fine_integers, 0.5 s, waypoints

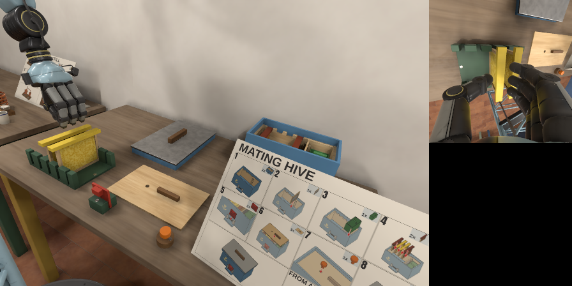R 405 52 168, -13 -32 -94, -34 -87 35, 31, tips 0 -28 176, 30 26 178, 0 26 178, -30 26 178. Base. Camera -231 -459 514, 87 3 -49, 10 -99 11
40544,5197,16781,27444,-5153,-936,3114,0,-2808,17565,3034,2629,17837,0,2636,17778,-3034,2638,17846,0,0,0

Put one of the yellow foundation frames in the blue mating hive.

40213,3893,13232,27445,-5154,-944,3162,0,-2839,17552,3034,2621,17843,0,2674,17789,-3034,2630,17852,-24,0,-3
